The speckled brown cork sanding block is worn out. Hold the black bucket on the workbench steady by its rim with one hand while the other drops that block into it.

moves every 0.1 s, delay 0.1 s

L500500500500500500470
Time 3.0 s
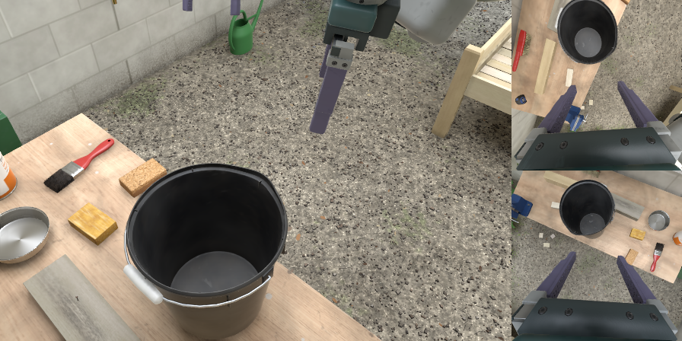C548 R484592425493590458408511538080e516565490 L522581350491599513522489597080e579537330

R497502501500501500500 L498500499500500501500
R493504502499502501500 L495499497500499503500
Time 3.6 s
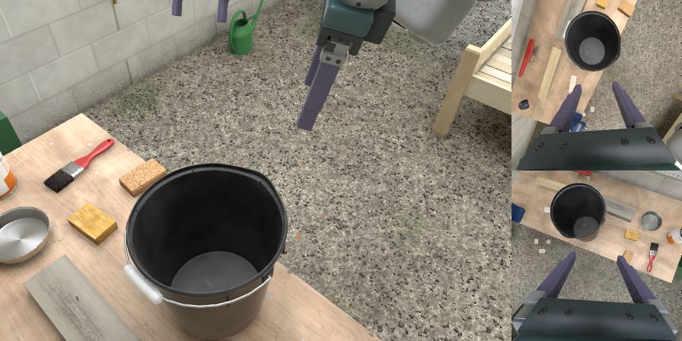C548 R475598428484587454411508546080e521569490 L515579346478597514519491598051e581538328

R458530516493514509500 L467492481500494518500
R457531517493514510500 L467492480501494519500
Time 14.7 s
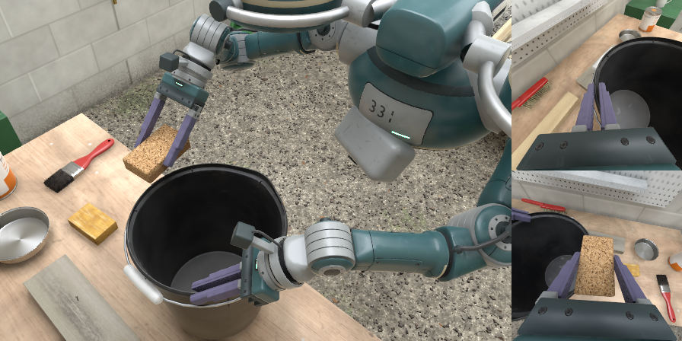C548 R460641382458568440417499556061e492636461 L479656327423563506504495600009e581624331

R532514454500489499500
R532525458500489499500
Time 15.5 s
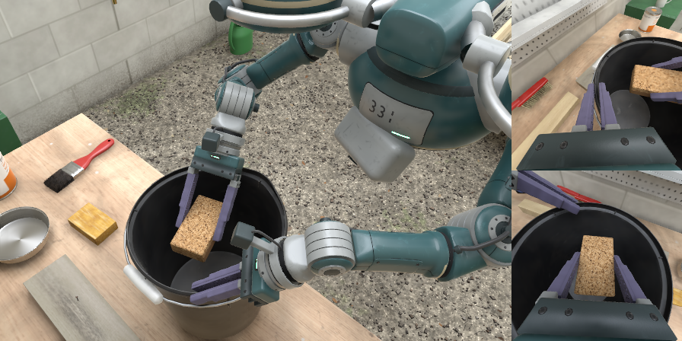C548 R479662356473570433407500538061e496647445 L479656327423563506504495600009e581624331

R505511495500498500519
R502506498
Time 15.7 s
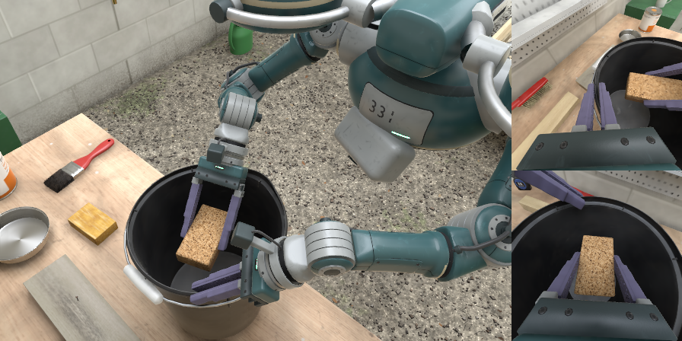C548 R480665355474570433407500536061e497648445 L479656327423563506504495600009e581624331

hold
hold
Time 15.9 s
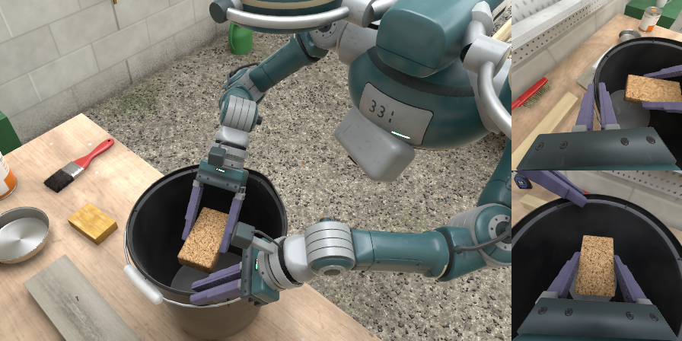C548 R480666355474570433407500536065e497648445 L479656327423563506504495600009e581624331

hold
hold
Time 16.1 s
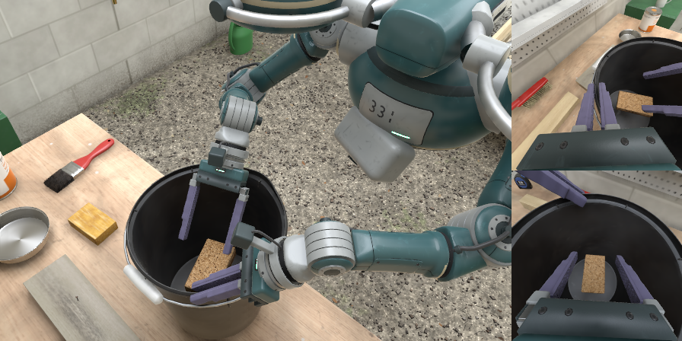C548 R480666355474570433407500536080e497648445 L479656327423563506504495600009e581624331

hold
hold
R500498500 L500500499500500500540
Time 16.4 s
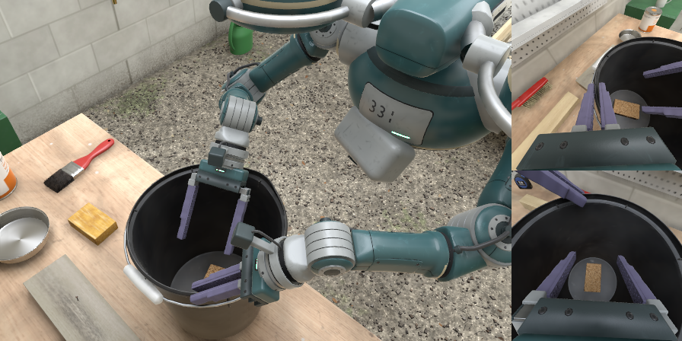C548 R480666355474570433407500536080e497648445 L479656327423563506504495600009e581624331

R500495500 L500500499500500500540
R500489500 L500500500500499500540
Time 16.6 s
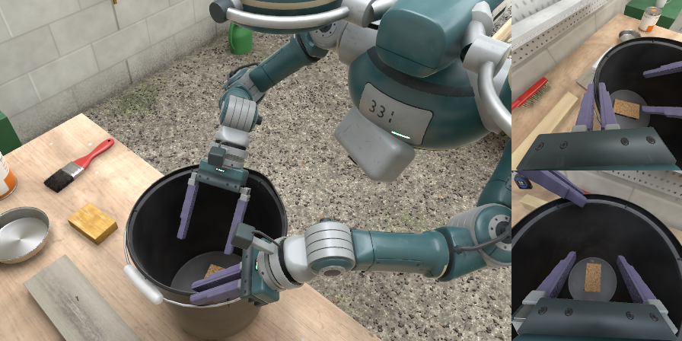C548 R480665355474570433407500536080e497648445 L479656327423563507504494600009e581624331

R500485500 L500500500499499500540
R501482502 L500500500499500500532
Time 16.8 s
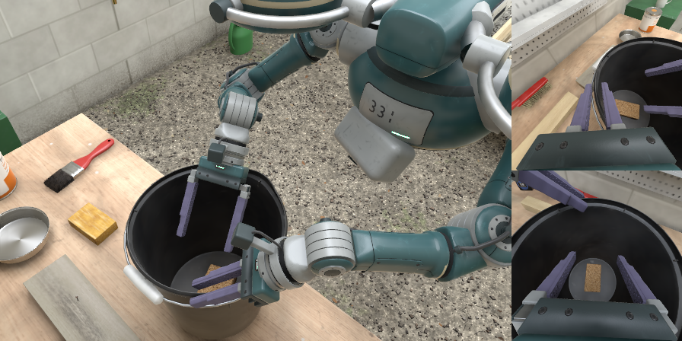C548 R480662355474569433407500536080e496647444 L479656327423563506503495600027e581624331

R501480503 L500499499
R501479505 L500495500
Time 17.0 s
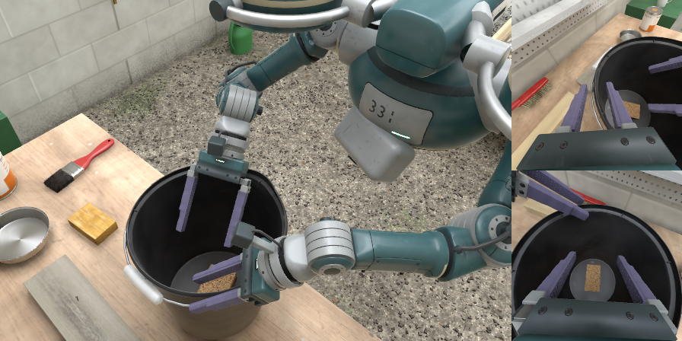C548 R481658356474570433407500536080e495646443 L479656327423563506504495600045e581624331

R502479506 L501488500
R503480508 L505478500
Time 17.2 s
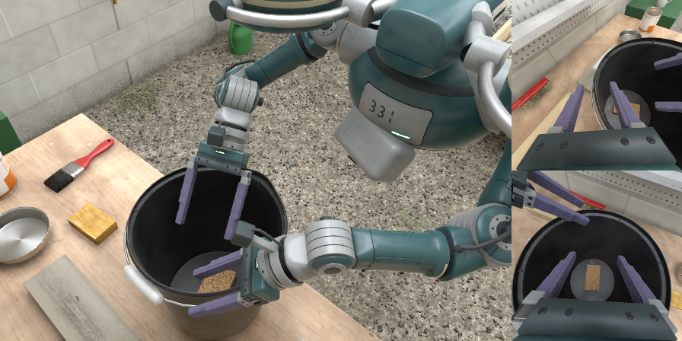C548 R481654357474569433407500536080e494644443 L479654327422563506504495600050e581623330

R504482510 L510469499
R505483511 L520463499
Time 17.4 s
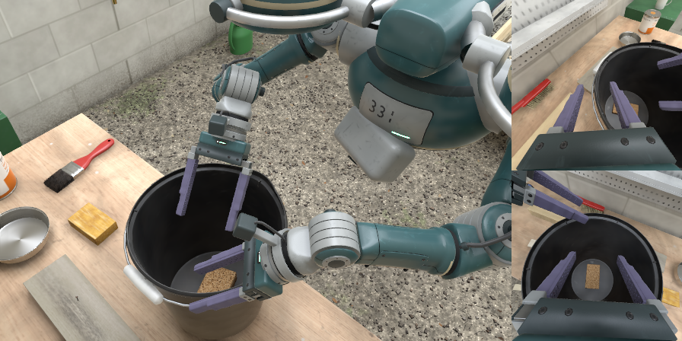C548 R482650359474569433407500536080e493642443 L481648327422563506504495600050e582621329

R505484513 L529462498
R504486513 L534470497
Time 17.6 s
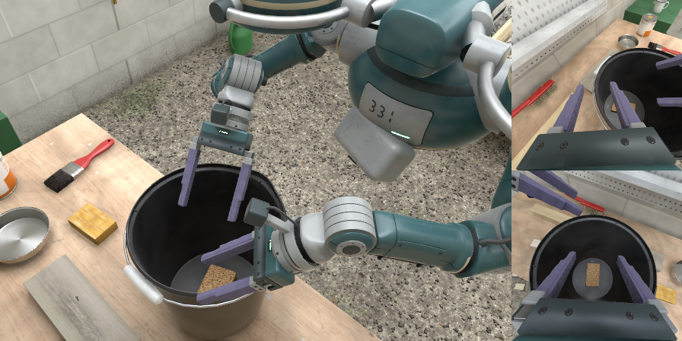C548 R483646361474569433407500536080e492641444 L487640326422563505503496600050e587618325

R504489512 L533478498
R504493509 L526487499
